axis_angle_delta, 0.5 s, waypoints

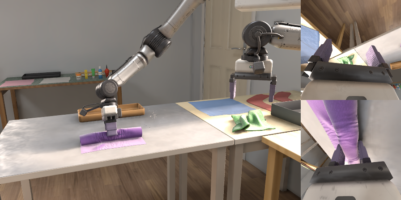R 367 -555 30, 26 24 -93, -69 -63 -36, 37. L 377 -45 226, 0 0 -100, 0 -100 0, 94. Base. Camera 1174 11 409, -87 -42 -25, -43 90 -2

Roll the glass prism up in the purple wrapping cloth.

right position: 0.6 0.6 -0.2; rotation: -0.67 0.74 0.01 48.2; gripper: 3.0
left position: 0.0 0.0 0.0
base: 0.0 0.0 0.0
